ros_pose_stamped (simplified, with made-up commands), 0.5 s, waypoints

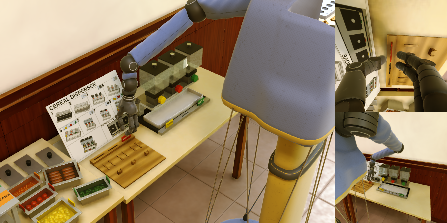R 699 169 87, 0 17 -99, -100 7 1, 25, tips 0 -24 176, 15 23 178, -15 23 178. Base. Camera -560 1402 1522, 50 -62 -60, -78 -63 1
pose: {position: {x: 0.6994, y: 0.1692, z: 0.0865}, orientation: {x: -0.679, y: 0.729, z: 0.064, w: 0.059}}
gripper: {position: 0.0250}
thumb: {thumb_x: 0.0000, thumb_y: -0.0244, thumb_z: 0.1765}
index: {index_x: 0.0152, index_y: 0.0231, index_z: 0.1782}
middle: {middle_x: -0.0152, middle_y: 0.0231, middle_z: 0.1779}
base: {forward: 0.0000, left: 0.0000, turn_left: 0.000}

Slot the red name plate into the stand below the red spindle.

pose: {position: {x: 0.6995, y: 0.1681, z: 0.0651}, orientation: {x: -0.679, y: 0.729, z: 0.062, w: 0.062}}
gripper: {position: 0.0165}
thumb: {thumb_x: 0.0000, thumb_y: -0.0194, thumb_z: 0.1765}
index: {index_x: 0.0152, index_y: 0.0181, index_z: 0.1782}
middle: {middle_x: -0.0152, middle_y: 0.0191, middle_z: 0.1778}
base: {forward: 0.0001, left: 0.0001, turn_left: 0.000}
